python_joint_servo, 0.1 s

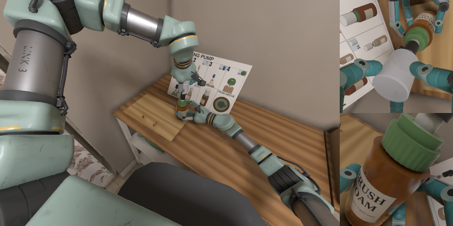R joints 49 16 -64 75 -75 28 -163, 595 127 862, 31 93 -19, 95 -32 0, 52, tips 0 -54 148, 20 14 148, -18 15 148. L joints 125 27 -121 107 -113 74 -120, 570 132 1040, 46 3 -89, -89 -3 -46, 41, tips 0 27 146, 25 -14 146, -26 -15 146. Torso joints 332. Base. Head 20 47. Camera 101 28 1366, 64 23 -74, 34 -94 0
right.servo_j([0.858, 0.276, -1.119, 1.302, -1.306, 0.487, -2.838])
right.gripper.move(0.052)
right.move_thumb(0.000, -0.054, 0.148)
right.move_index(0.020, 0.014, 0.148)
right.move_middle(-0.018, 0.015, 0.148)
left.servo_j([2.180, 0.465, -2.120, 1.865, -1.967, 1.291, -2.097])
left.gripper.move(0.041)
left.move_thumb(0.000, 0.027, 0.146)
left.move_index(0.025, -0.014, 0.146)
left.move_middle(-0.026, -0.015, 0.146)
torso.move(0.332)
base.move(0.000, 0.000, 0.000)
head.move(0.350, 0.821)

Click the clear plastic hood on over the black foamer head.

right.servo_j([0.857, 0.275, -1.118, 1.302, -1.305, 0.488, -2.841])
right.gripper.move(0.037)
right.move_thumb(0.000, -0.030, 0.145)
right.move_index(0.016, 0.000, 0.144)
right.move_middle(-0.016, 0.001, 0.145)
left.servo_j([2.157, 0.461, -2.122, 1.847, -1.949, 1.288, -2.117])
left.gripper.move(0.026)
left.move_thumb(0.000, 0.012, 0.140)
left.move_index(0.004, -0.005, 0.137)
left.move_middle(-0.005, -0.005, 0.137)
